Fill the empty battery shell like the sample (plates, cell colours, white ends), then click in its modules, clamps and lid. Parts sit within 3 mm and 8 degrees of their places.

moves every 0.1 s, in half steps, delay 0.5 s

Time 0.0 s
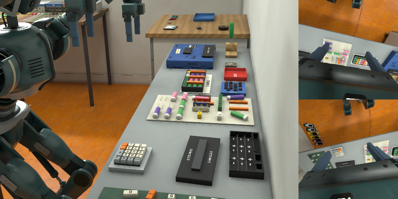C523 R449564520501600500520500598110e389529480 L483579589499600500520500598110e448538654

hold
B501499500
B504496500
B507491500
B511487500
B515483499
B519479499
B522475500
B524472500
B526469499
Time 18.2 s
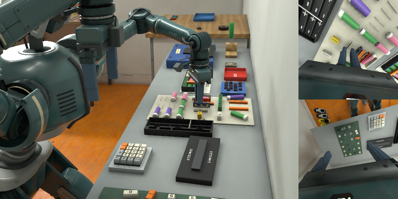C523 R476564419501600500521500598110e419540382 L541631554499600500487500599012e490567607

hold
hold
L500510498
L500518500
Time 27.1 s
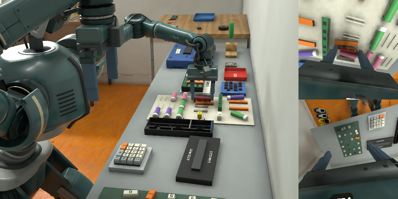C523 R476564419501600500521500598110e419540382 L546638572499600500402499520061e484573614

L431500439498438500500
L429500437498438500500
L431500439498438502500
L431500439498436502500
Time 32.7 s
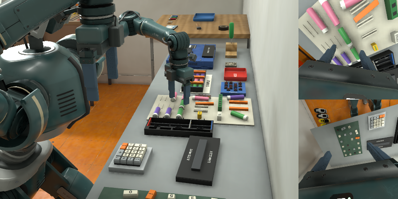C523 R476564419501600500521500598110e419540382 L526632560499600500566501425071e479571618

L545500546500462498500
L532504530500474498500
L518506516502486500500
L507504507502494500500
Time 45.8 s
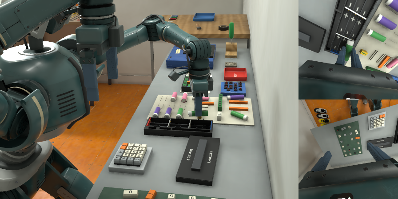C523 R476564419501600500521500598110e419540382 L536631523498600501506500600017e504571590

L500506500
L502512500
L502514500
L500510500
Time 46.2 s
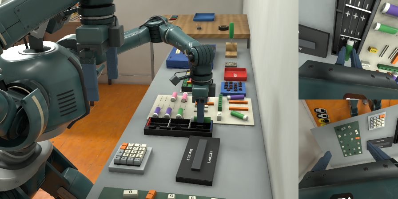C523 R476564419501600500521500598110e419540382 L537634519499600501520499598017e506571586

L496506501
L494502501
L496502501
L500506500
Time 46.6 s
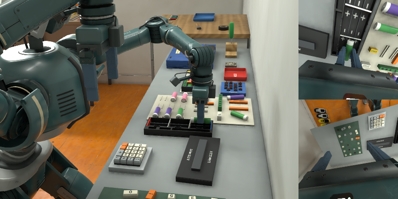C523 R476564419501600500521500598110e419540382 L537635519499600501520499598017e506572586

L502512500
L502516500
L502514500
L502510500
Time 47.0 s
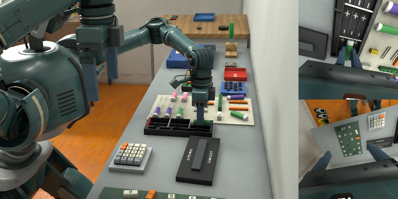C523 R476564419501600500521500598110e419540382 L537636519499600501520499598017e506573586

hold
hold
hold
hold
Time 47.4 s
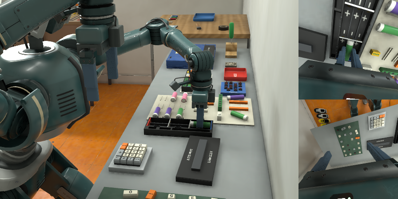C523 R476564419501600500521500598110e419540382 L537639519499600501520499598017e506574586

hold
hold
hold
hold
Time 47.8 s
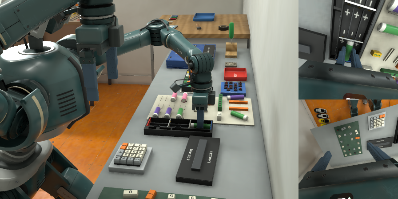C523 R476564419501600500521500598110e419540382 L537640519499600501520499598017e506574586

hold
hold
L500502500500500500510
L500502500500500500508
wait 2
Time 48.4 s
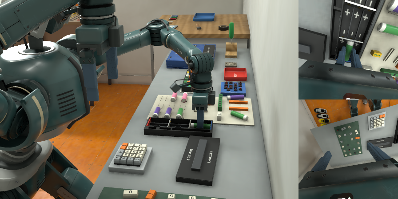C523 R476564419501600500521500598110e419540382 L537640519499600501520499598017e506574586

L500500500
L500480500
L501456504500498500540
L504456530500480498540
L507472562500456500540
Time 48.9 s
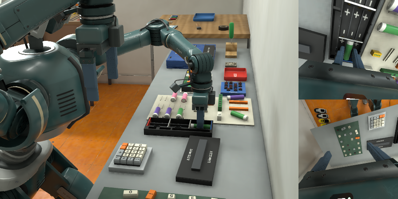C523 R476564419501600500521500598110e419540382 L537640519499600501520499598025e506574586

L512488583500442500535
L512496589500438500500e462498560
L513500591500434500500
L513500591500434500500
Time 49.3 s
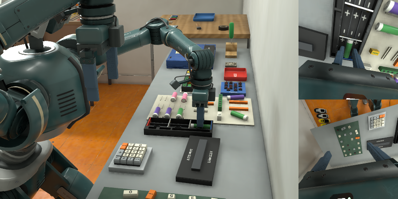C523 R476564419501600500521500598110e419540382 L537634520499600501518499598035e505572588

L513500591500436500500
L513500591500436500500
L513500591500436500500
L513500591500436500500
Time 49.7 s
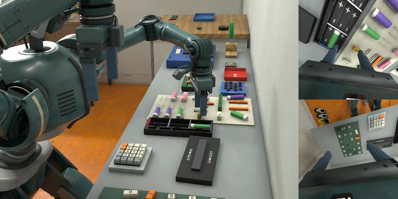C523 R476564419501600500521500598110e419540382 L539632535499600501482499598066e499572598

L511500581500442500500
L510500571500450500500e473502522
L507504551500464500500
L505508536500476500500
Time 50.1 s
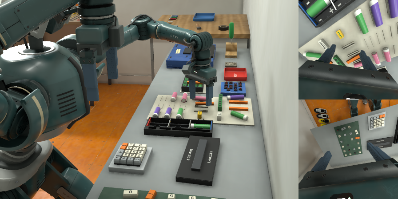C523 R476564419501600500521500598110e419540382 L541632555499600500437500578074e490574609

L502510518502486500500
hold
L500500500
hold
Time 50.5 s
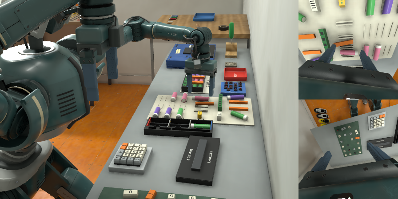C523 R476564419501600500521500598110e419540382 L544632574499600499409500541074e482576617

hold
L500508500
L500516498
L500522498
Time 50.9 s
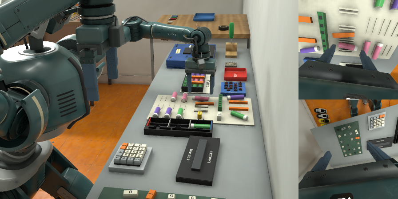C523 R476564419501600500521500598110e419540382 L544633577499600500406500533074e481577617

L500522500
L500516500
L500510500498500502460
L500506500500500502460
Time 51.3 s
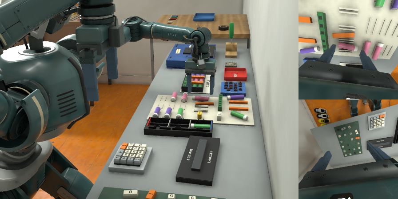C523 R476564419501600500521500598110e419540382 L544634577500600500406500533074e481577617

L500502500500500500460
L500500500500500500490
L500498500500500500490
L500482500500500500490
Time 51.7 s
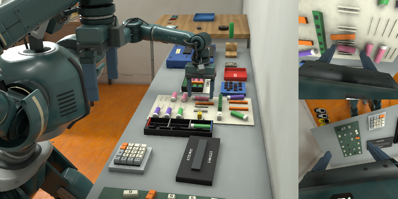C523 R476564419501600500521500598110e419540382 L544638577499600500406499533074e481578617

L499460496
L488454469500498500500
L471462435500496500500
L459478411500494500500
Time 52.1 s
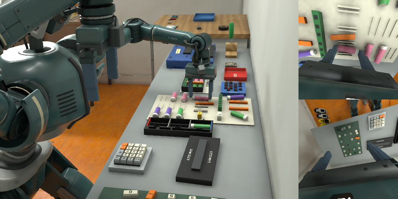C523 R476564419501600500521500598110e419540382 L544638577499600500406499533064e482578617

L454492399500492500500e525480476
L451500394500492500500e530476470
L451500394500492500500e535478463
L451500394498492500500e540480454
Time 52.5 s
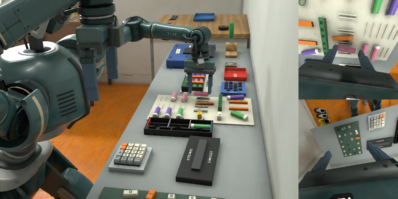C523 R476564419501600500521500598110e419540382 L543631573499600500405499532064e482577617

L451500394498492500500e543478446
L454500403498494500500e540478442
L460502419500494502500
L474508441
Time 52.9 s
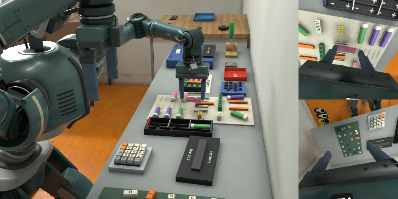C523 R476564419501600500521500598110e419540382 L533629551499600501404499527064e487573612

L485518464498498500500
L494516483
hold
hold
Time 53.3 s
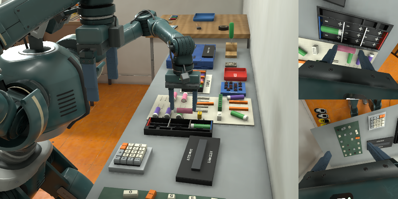C523 R476564419501600500521500598110e419540382 L522629527499600501402499521064e498567598

hold
hold
L500506500
L498512502
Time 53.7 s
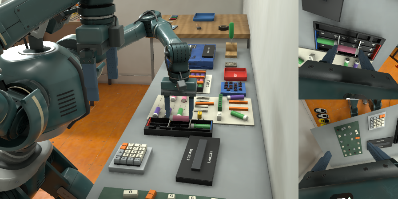C523 R476564419501600500521500598110e419540382 L520632522499600500402499520064e500567594

L498512502
L500510500
L502506500
L504504499
L504504499
L502506500
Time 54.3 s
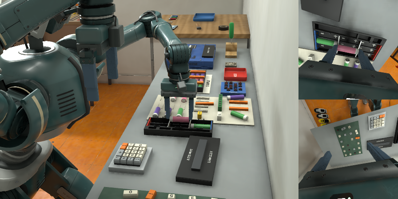C523 R476564419501600500521500598110e419540382 L520633523499600500402499520064e500568595

L498510500
L498514500
L498510500
hold
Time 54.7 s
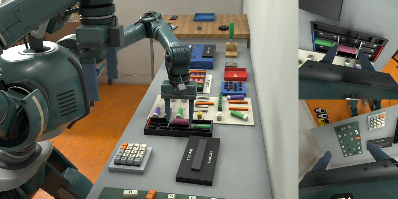C523 R476564419501600500521500598110e419540382 L520635523499600500402499520064e501569594

hold
hold
L500500500500500500510
L500500500500500500508
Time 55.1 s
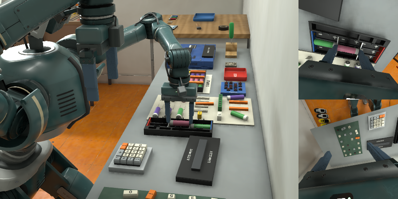C523 R476564419501600500521500598110e419540382 L520637523499600500402499520064e501570594

hold
hold
L498490502500494500500
L497470508500484500500
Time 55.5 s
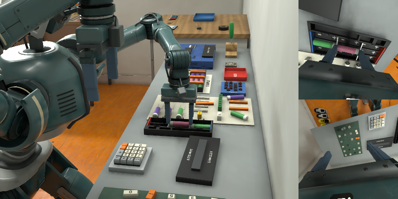C523 R476564419501600500521500598110e419540382 L520637523499600500402499520069e501570594

L493466521500462500500
L487478536500432500503e472486534
L485492549500412500500e467494541
L483498553500404500500e464500545
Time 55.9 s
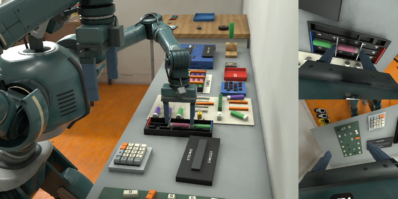C523 R476564419501600500521500598110e419540382 L520637523499600500402499520072e501570594

L483502553500402500500e462506546
L483500553500402500500e461508542
L483500551500406500500e461510540
L484500547500414500500
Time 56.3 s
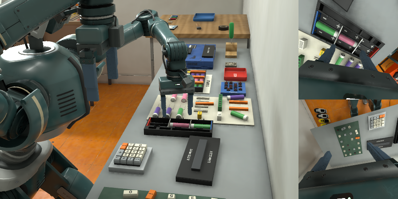C523 R476564419501600500521500598110e419540382 L518632528499600500401499483075e497568599

L487504536500432502500
L491508525500452502500
L496508515502472500500
L499504506502488500500
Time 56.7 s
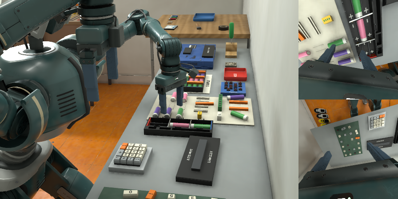C523 R476564419501600500521500598110e419540382 L514631540500600500437500422075e489569609

hold
hold
L500510498
L500518500500500498500
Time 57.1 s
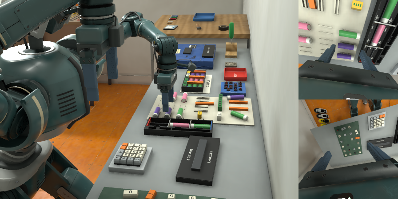C523 R476564419501600500521500598110e419540382 L512633547500600500478500402075e482571615

L498522500
L498520500
L500516500
L500510500500500500460
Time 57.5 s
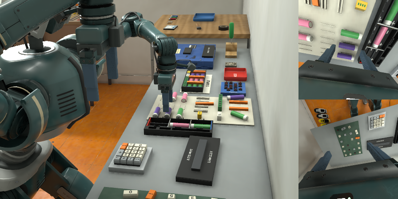C523 R476564419501600500521500598110e419540382 L512634547500600500480500402075e482572615

L500504500500500500460
L500500500500500500460
L502500500500500500460
L502496500500500500490
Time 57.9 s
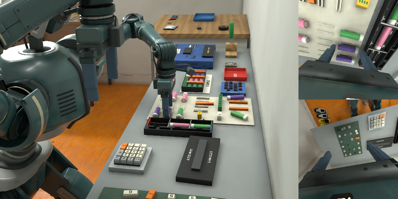C523 R476564419501600500521500598110e419540382 L511637547501600500480500402075e482573616

L500474498500502500490
L497454496500512500490
L492456485500544500500e503478492
L486468474500576502500e512478484
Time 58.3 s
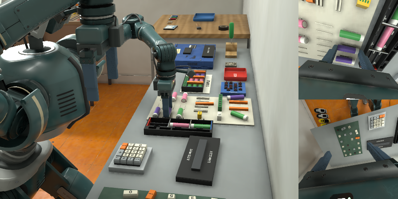C523 R476564419501600500521500598110e419540382 L511638547501600500481500402064e482574616

L483484466500596502500e519484479
L483494464500604500500e521490479
L481500464500606500500e523494479
L481500466500602500500e523494477
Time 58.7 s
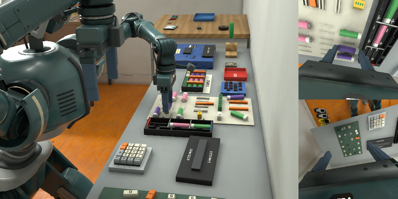C523 R476564419501600500521500598110e419540382 L511632546501600500473500404064e482572616

L483502468500596502500e523494477
L486506472500586502500e521498477
L489512479500562500500e516502484
L494516487500538500500
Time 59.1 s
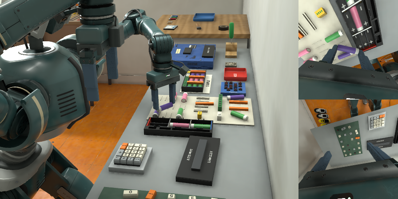C523 R476564419501600500521500598110e419540382 L508629539500600500417500445064e486568612

L497512494498518500500
hold
L500500500500500500500
hold
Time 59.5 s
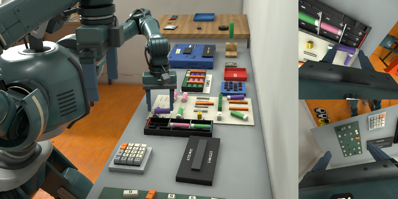C523 R476564419501600500521500598110e419540382 L504630533499600500400499508064e491567607

hold
L502506502
L502512502
L502512500
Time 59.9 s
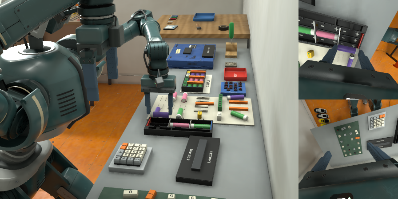C523 R476564419501600500521500598110e419540382 L504632532499600499402499520064e492568605

L500510500
L498506500
L496502501
L496502501
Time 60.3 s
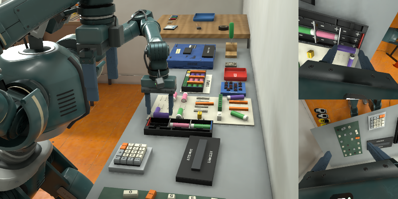C523 R476564419501600500521500598110e419540382 L504633532499600500402499520064e492568605

L498506500
L502512500
L502514500
L502510500
